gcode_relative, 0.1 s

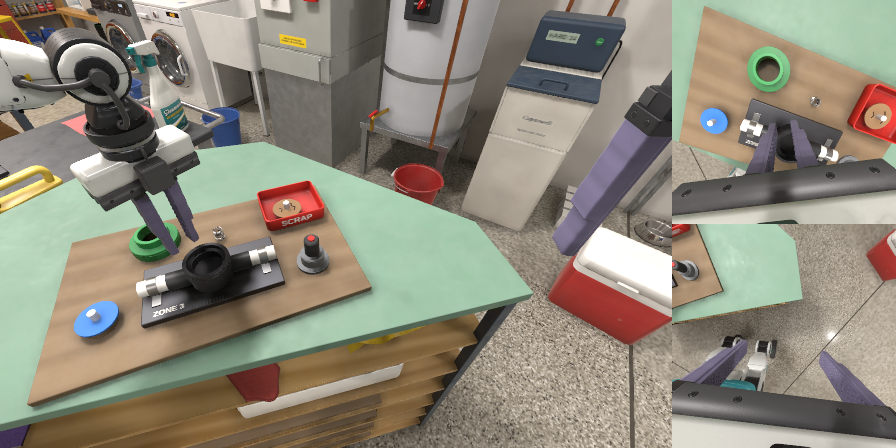R 356 -259 250, 0 0 -100, 0 -100 0, 128. L 472 277 89, 1 0 -100, 81 -58 1, 25. Base. Camera 151 6 456, 71 5 -70, 7 -100 0

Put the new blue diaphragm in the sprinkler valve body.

T2 G91 G1 X-17.3 Y15.7 Z-1.2
